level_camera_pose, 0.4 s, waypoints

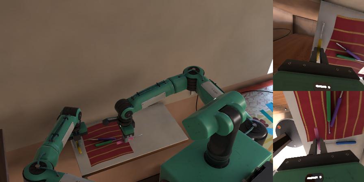R -48 1130 944, 1 100 1, -40 0 92, 11. L -286 1148 923, 1 100 0, 90 -1 43, 11. Camera 1184, 0 65 76, 100 -1 0
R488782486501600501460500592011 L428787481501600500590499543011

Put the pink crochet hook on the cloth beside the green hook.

R465786484500600501465499594008 L428787481501600500590499543008
